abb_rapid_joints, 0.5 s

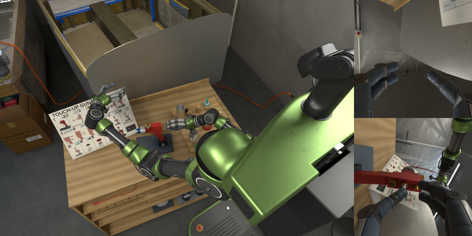R joints -22 2 100 28 -58 -56, 552 126 1067, 41 91 -1, -24 11 97, 18, tips 0 -18 145, 12 17 147, -12 17 146. L joints 23 38 70 67 -53 -154, 792 285 1249, 42 -90 -11, 91 42 -4, 51, tips 0 34 145, 12 -33 146, -12 -34 146. Torso joints 736. Base. Camera -84 457 2066, 52 -32 -79, -53 -85 -1
T_ROB_R: MoveAbsJ [-22.4,1.7,100.2,28.5,-58.2,-56.3], vmax, fine, tool0;
T_ROB_R: g_MoveTo 17.9;
T_ROB_R: Set_thumb [0.0,-18.2,145.2];
T_ROB_R: Set_index [11.5,17.0,146.6];
T_ROB_R: Set_middle [-11.5,16.6,146.4];
T_ROB_L: MoveAbsJ [23.0,38.2,69.9,67.5,-53.1,-154.4], vmax, fine, tool0;
T_ROB_L: g_MoveTo 50.6;
T_ROB_L: Set_thumb [0.0,34.1,145.0];
T_ROB_L: Set_index [11.5,-33.3,146.3];
T_ROB_L: Set_middle [-11.5,-33.7,146.3];
Set_torso [736.0];
Set_base [0.0,0.0,0.0];

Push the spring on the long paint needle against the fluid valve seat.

T_ROB_R: MoveAbsJ [-23.5,2.9,98.8,27.7,-57.5,-55.2], vmax, fine, tool0;
T_ROB_R: Set_thumb [0.0,-17.5,145.2];
T_ROB_R: Set_index [11.5,17.1,147.1];
T_ROB_R: Set_middle [-11.5,16.4,146.5];
T_ROB_L: g_MoveTo 50.5;
T_ROB_L: Set_thumb [0.0,33.8,145.0];
T_ROB_L: Set_index [11.5,-33.7,146.3];
T_ROB_L: Set_middle [-11.5,-33.4,146.4];
